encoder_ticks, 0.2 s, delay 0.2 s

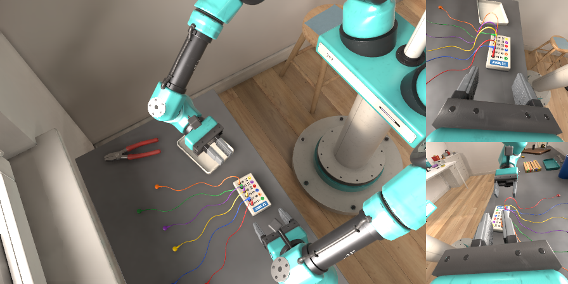R joints -5 61 68 60 77 58, 684 17 127, -22 95 -21, 98 22 -1, 20. L joints 11 54 76 43 70 54, 668 216 54, -5 -88 -47, -100 5 1, 66. Camera 860 405 1016, -17 -44 -88, -85 51 -9
1988,2741,2821,2726,2929,2702,20,2177,2662,2916,2542,2842,2658,66

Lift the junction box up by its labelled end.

1987,2740,2823,2726,2928,2701,20,2168,2669,2937,2553,2817,2642,66
